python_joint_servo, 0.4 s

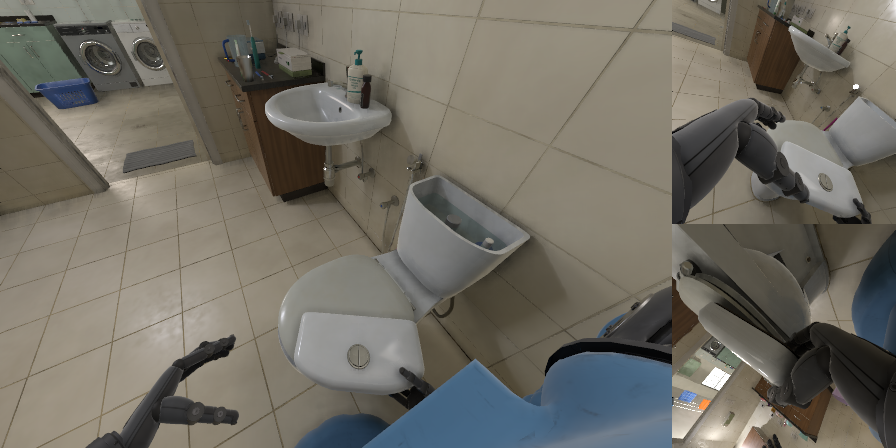R joints 6 46 -85 81 68 69 145, 262 -238 31, 81 41 42, 37 19 -91, 46, tips 17 15 123, 26 78 125, 6 77 125, -15 75 121. L joints -5 38 -15 138 53 -43 49, 382 88 244, -13 -87 -48, -99 9 11, 96, tips 17 13 122, 29 -106 124, 6 -107 125, -18 -107 121. Torso joints 152. Head -28 46. Camera 222 -39 708, 62 -33 -72, -47 -88 0
right.servo_j([0.097, 0.807, -1.483, 1.405, 1.186, 1.204, 2.531])
right.gripper.move(0.046)
right.move_thumb(0.017, 0.015, 0.123)
right.move_index(0.026, 0.078, 0.125)
right.move_middle(0.006, 0.077, 0.125)
right.move_ring(-0.015, 0.075, 0.121)
left.servo_j([-0.092, 0.668, -0.262, 2.413, 0.931, -0.744, 0.850])
left.gripper.move(0.096)
left.move_thumb(0.017, 0.013, 0.122)
left.move_index(0.029, -0.106, 0.124)
left.move_middle(0.006, -0.107, 0.125)
left.move_ring(-0.018, -0.107, 0.121)
torso.move(0.152)
head.move(-0.488, 0.796)

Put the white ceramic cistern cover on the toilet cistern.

right.servo_j([0.112, 0.770, -1.494, 1.300, 1.156, 1.208, 2.600])
right.gripper.move(0.027)
right.move_thumb(0.017, 0.017, 0.123)
right.move_index(0.026, 0.074, 0.125)
right.move_middle(0.006, 0.075, 0.125)
right.move_ring(-0.015, 0.074, 0.120)
left.servo_j([-0.092, 0.667, -0.263, 2.412, 0.931, -0.744, 0.849])
head.move(-0.487, 0.797)
